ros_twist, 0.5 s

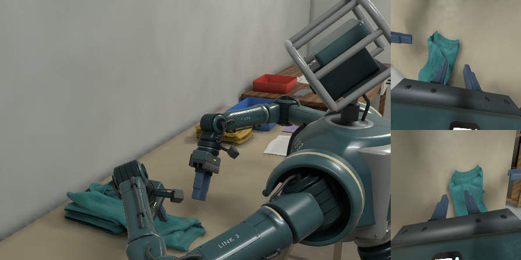R 420 -61 87, -2 48 -88, -1 88 48, 38. L 426 150 93, 0 -55 -83, -2 83 -55, 38. Base. Camera -121 1066 676, 42 -86 -30, -90 -44 0

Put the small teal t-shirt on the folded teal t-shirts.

right_twist: {linear: {x: 0.003, y: 0.028, z: -0.074}, angular: {x: 0.05, y: 0.01, z: 0.02}}
right_gripper: {position: 0.038}
left_twist: {linear: {x: 0.002, y: -0.075, z: -0.089}, angular: {x: 0.08, y: 0.00, z: 0.00}}
left_gripper: {position: 0.038}
cmd_vel: {linear: {x: 0.000, y: 0.000}, angular: {z: 0.000}}
